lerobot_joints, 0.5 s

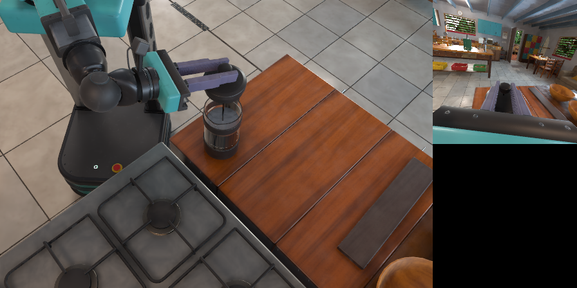R joints -30 93 60 77 -89 -88, 427 521 265, -46 86 -23, 88 48 1, 30. Torso joints 699. Camera 972 512 849, -52 -1 -85, -4 100 2
{"j1.pos": -30.2, "j2.pos": 92.7, "j3.pos": 60.3, "j4.pos": 76.7, "j5.pos": -88.9, "j6.pos": -87.6, "grip.pos": 24, "t1.pos": 699.4}

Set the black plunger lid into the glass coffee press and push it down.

{"j1.pos": -30.2, "j2.pos": 88.7, "j3.pos": 59.8, "j4.pos": 76.7, "j5.pos": -88.0, "j6.pos": -91.5, "grip.pos": 18, "t1.pos": 699.5}
